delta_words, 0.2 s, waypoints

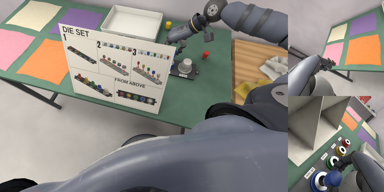R 135 473 438, 0 100 0, -99 0 11, 30, tips 15 24 124, 24 69 125, 6 69 125, -10 42 56, -22 41 51. L -547 242 172, 0 100 0, 34 0 -94, 96, tips 15 12 123, 21 -106 124, 4 -106 125, -13 -107 122, -28 -104 102. Base. Head -20 66. Camera 575, 0 91 41, 100 0 0

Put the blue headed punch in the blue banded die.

R left 3 near 4 tipaway 0 close 15t502522493i498488497m500489496r500500500l500500500 L right 0 B500500500
